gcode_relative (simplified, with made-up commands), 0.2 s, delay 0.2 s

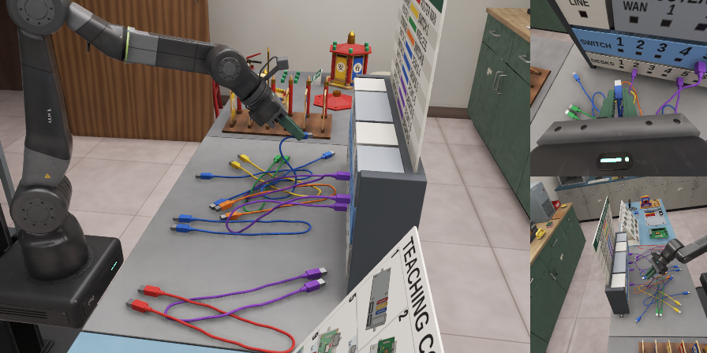R 628 147 155, 67 22 -72, 31 -95 0, 13. Base. Camera 699 -854 591, -13 87 -48, 99 14 0

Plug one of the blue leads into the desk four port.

G91 G1 X-13.1 Y-35.2 Z15.2 A0.1 B0.0 C-5.9 S0.0
